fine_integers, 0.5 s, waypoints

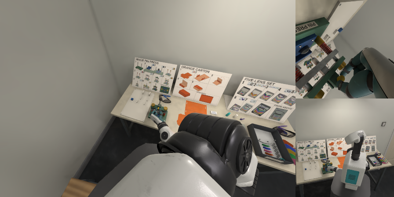R 297 -379 137, 54 -84 0, 81 52 -26, 2, tips 16 35 124, 17 58 126, 7 45 63, -10 43 56, -22 41 51. Base. Head -41 51. Camera 45 -55 763, 47 -42 -78, -66 -75 0
29724,-37854,13704,6012,15501,-9835,157,1622,3515,12430,1689,5829,12563,651,4515,6265,-1004,4337,5574,-2180,4132,5108,0,0,0,-7227,8882

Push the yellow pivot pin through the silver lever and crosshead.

30060,-38567,13647,6153,15473,-9955,5,1719,5202,11836,1864,4211,11966,648,4516,6254,-1017,4366,5549,-2108,4035,5199,-20,35,5,-7220,8878
